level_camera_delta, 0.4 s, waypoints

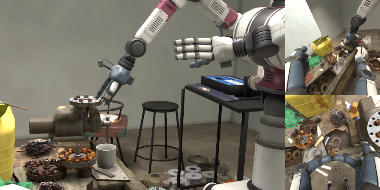R -136 303 1399, -48 86 -16, -15 10 98, 3, tips 0 -11 128, 23 79 145, 0 9 129, -23 77 145. L 141 109 1164, -90 25 34, 42 38 82, 126, tips 0 76 145, 23 -74 147, 0 -74 147, -23 -74 147. Camera 1233, 1 19 98, 100 -3 0

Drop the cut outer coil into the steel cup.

R518570402502446525498t500517490i500500500m500472472r500500500 L500500500
